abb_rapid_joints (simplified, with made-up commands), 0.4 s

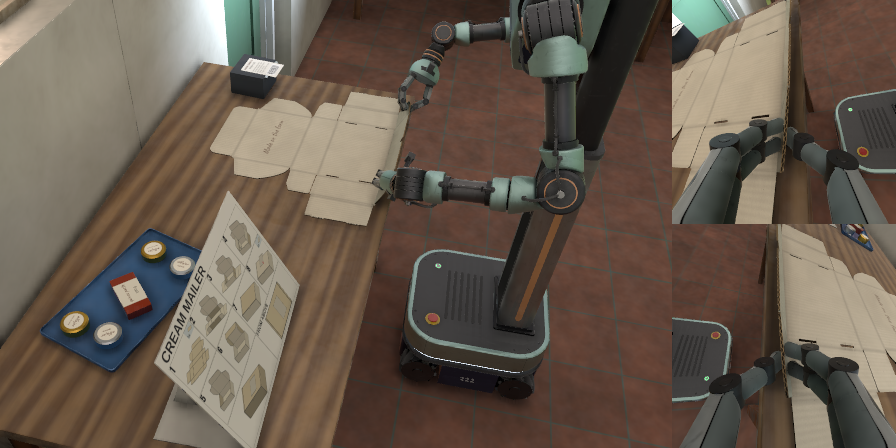R joints -28 26 109 71 -60 -17, 333 -182 837, 29 69 -66, 93 -3 37, 0, tips 0 -6 145, 12 7 146, -12 9 146. L joints -23 25 106 72 -65 -20, 345 181 837, 24 -71 -66, -93 3 -37, 0, tips 0 7 146, 12 -6 145, -12 -8 146. Torso joints 797. Base. Camera 291 1480 1944, 10 -71 -70, -98 -19 5
T_ROB_R: MoveAbsJ [-27.8,25.6,108.8,71.2,-60.0,-16.9], v10, fine, tool0;
T_ROB_R: g_MoveTo 0.0;
T_ROB_R: Set_thumb [0.0,-6.2,145.4];
T_ROB_R: Set_index [11.5,6.7,145.6];
T_ROB_R: Set_middle [-11.5,8.7,146.0];
T_ROB_L: MoveAbsJ [-23.4,24.9,105.8,71.7,-65.1,-19.7], v10, fine, tool0;
T_ROB_L: g_MoveTo 0.0;
T_ROB_L: Set_thumb [0.0,6.6,145.6];
T_ROB_L: Set_index [11.5,-6.5,145.5];
T_ROB_L: Set_middle [-11.5,-8.2,146.2];
Set_torso [796.8];
Set_base [0.0,0.0,0.0];

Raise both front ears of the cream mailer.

T_ROB_R: MoveAbsJ [-27.9,25.6,108.8,71.2,-59.9,-16.9], v10, fine, tool0;
T_ROB_R: g_MoveTo 0.5;
T_ROB_R: Set_thumb [0.0,19.0,129.9];
T_ROB_R: Set_index [11.5,-10.5,136.8];
T_ROB_R: Set_middle [-11.5,-10.5,136.7];
T_ROB_L: MoveAbsJ [-23.5,24.6,105.6,71.6,-65.1,-19.9], v10, fine, tool0;
T_ROB_L: Set_thumb [0.0,-19.4,129.8];
T_ROB_L: Set_index [11.5,11.8,135.5];
T_ROB_L: Set_middle [-11.5,10.8,136.5];
Set_base [-0.2,0.0,0.0];
